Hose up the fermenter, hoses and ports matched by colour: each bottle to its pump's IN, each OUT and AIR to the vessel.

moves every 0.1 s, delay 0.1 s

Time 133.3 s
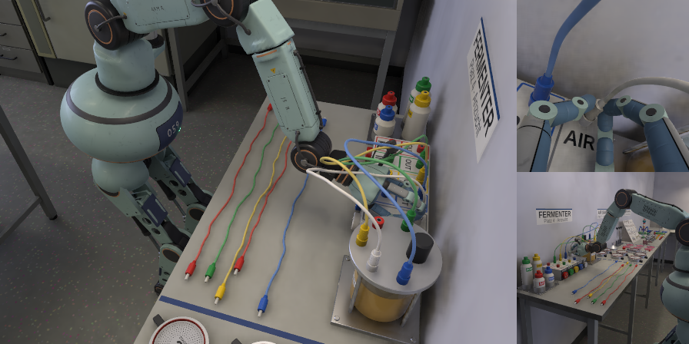C544 R582663388586528458458492410005t500483645i507504642m497505643e490574443

hold
hold
R499508498
R499503498
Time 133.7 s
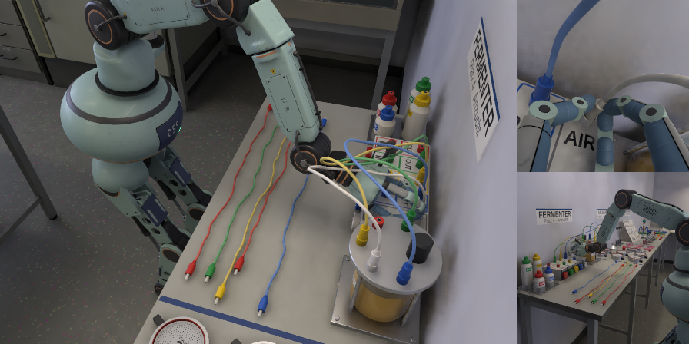C544 R582663388586528458458493409005t500483645i507504642m497505643e490574443

R499499498
R499496498
R499496498
hold
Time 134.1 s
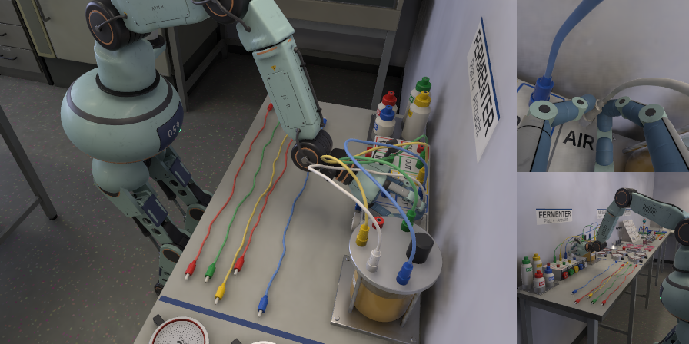C544 R582662388586531458458493409005t500483645i506504642m496505643e489572443

hold
hold
hold
R499500500500500500500
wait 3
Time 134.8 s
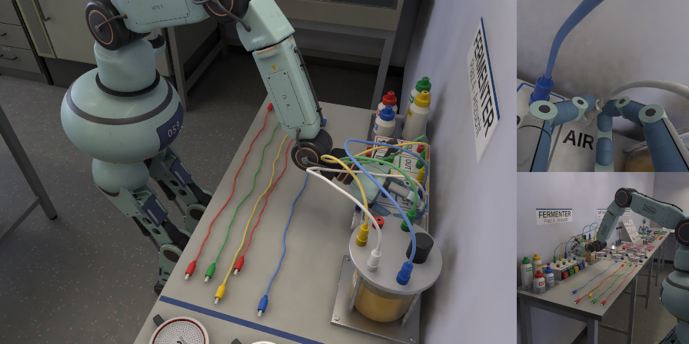C544 R582662388585531458458492409005t500483645i506504642m496505643e489572443

R500500500
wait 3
Rt500533478m531479466
Rt500528482i475484477m526482474
Rt500513493i491494493m509492491
Rt500498500i510505503m490503502
Rt500494501i515507505m484506503
Rt500494501i517508505m483507503
Rt500495501i511505503m486506503
Rt500498501i504502501m496502501
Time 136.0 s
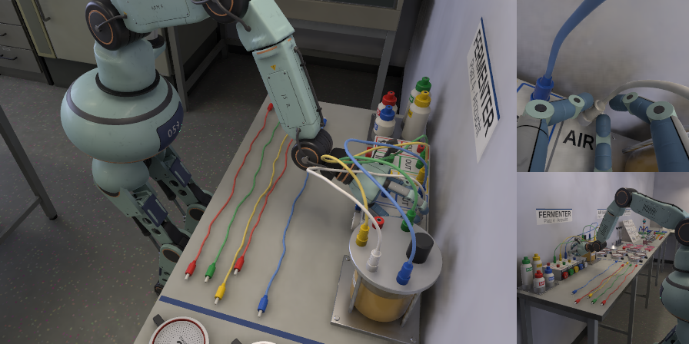C544 R582662388585531458458492409026t500478646i517510646m483510646e489572443

Ri499500500
Rt500501500m502499500
hold
R494498502
R486495505m501500500
